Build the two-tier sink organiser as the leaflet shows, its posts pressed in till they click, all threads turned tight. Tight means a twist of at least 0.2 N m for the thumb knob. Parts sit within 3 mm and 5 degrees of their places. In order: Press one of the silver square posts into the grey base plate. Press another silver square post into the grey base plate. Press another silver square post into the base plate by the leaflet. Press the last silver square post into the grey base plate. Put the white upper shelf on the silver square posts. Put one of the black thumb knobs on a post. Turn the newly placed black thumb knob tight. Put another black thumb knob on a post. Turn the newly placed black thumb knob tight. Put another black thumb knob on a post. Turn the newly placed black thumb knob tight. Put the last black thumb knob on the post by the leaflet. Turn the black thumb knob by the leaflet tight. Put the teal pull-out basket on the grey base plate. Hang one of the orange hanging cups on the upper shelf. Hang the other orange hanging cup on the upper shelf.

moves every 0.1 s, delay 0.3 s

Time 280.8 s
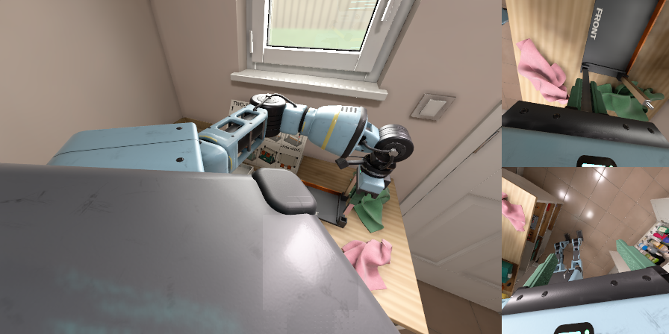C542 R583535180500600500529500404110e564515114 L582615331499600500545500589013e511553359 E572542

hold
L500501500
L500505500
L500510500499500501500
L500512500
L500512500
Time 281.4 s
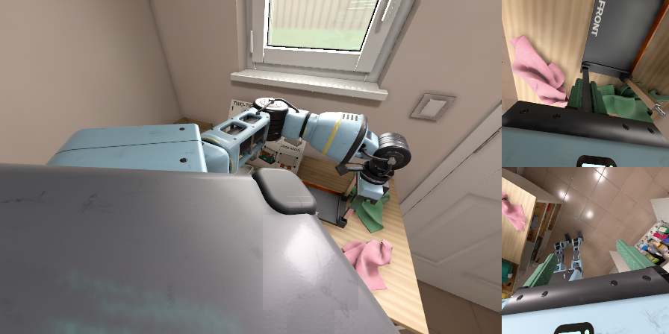C542 R583535180500600500529500404110e564515114 L582617330500600500545500589013e511554359 E572542

L500514500e500502499
L500517500
L500516500
L500515500
L500512500
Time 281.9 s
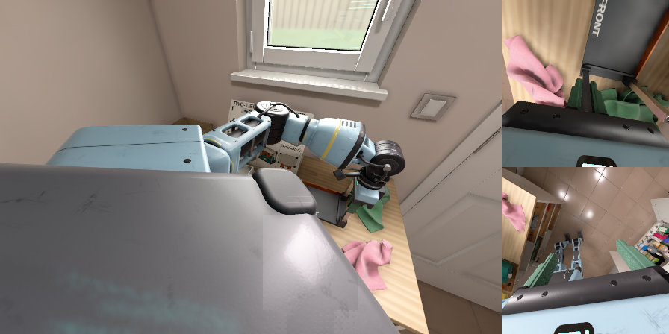C542 R584535180500600500529500404110e564515114 L582624330499600499545501589013e512557358 E572542

L500515501
L499516501
hold
hold
hold
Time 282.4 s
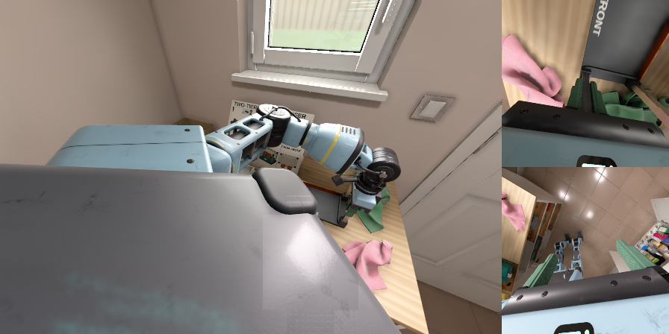C542 R584536180500600500529500404110e565515114 L583627331500600500545500589013e513558358 E572542

L499509501
L499503501
L500499501
L500496501
hold
hold
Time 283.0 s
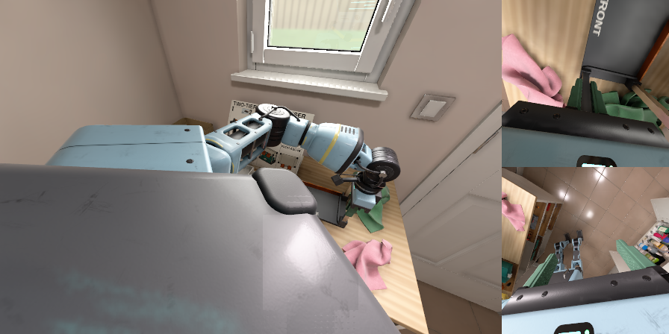C542 R584536180500600500529500404110e564515114 L582627330500600500545500589013e512558358 E572542

L500498500501500500500
hold
hold
L499501500
L499504500501500500527
L500504500
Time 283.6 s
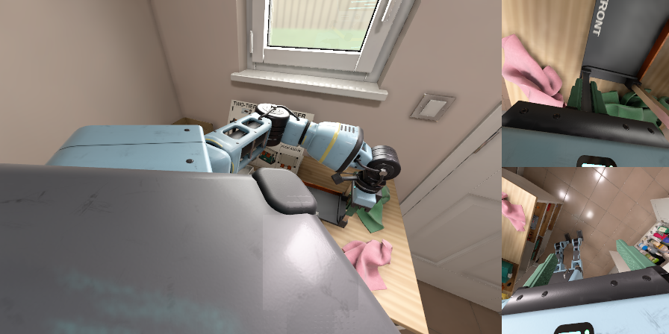C542 R584535180500600500529500404110e564515114 L582626330499600499545501589013e512558358 E572542

hold
hold
L500498500
L499479500
L498457501
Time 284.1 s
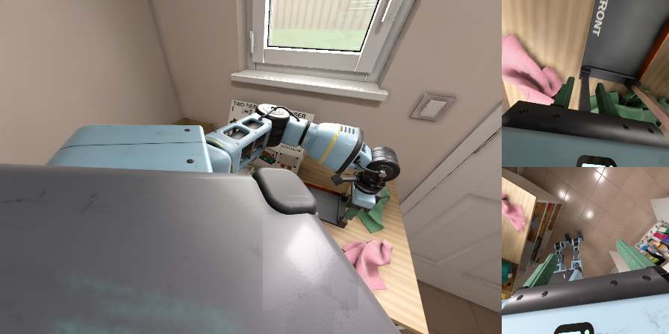C542 R584536180500600500529500404110e564515114 L583627330500600500545500589040e512558358 E572542

L490451506
L479458513
L466475522
L458491528e456492517
L453499530
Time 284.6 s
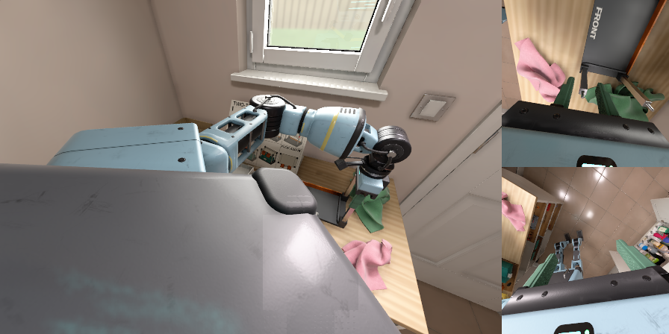C542 R584536180500600500529500404110e564515114 L578608333500600500545500589040e506550362 E572542

L453499530
L453500530
L453500531
L454499530
L454499530
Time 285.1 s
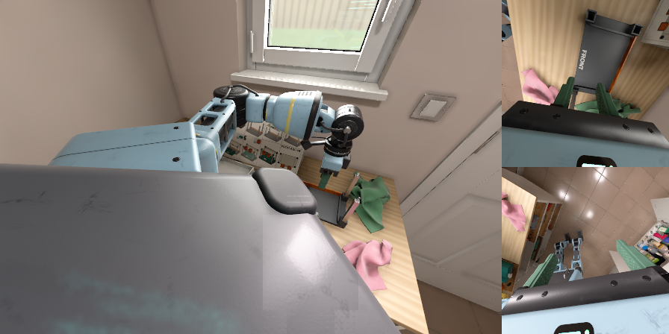C542 R584536180500600500529500404110e564515114 L554606349500600500545500589040e479548370 E572542

L453500530
L454500530
L454499530
L453499530
L453499530e459500485
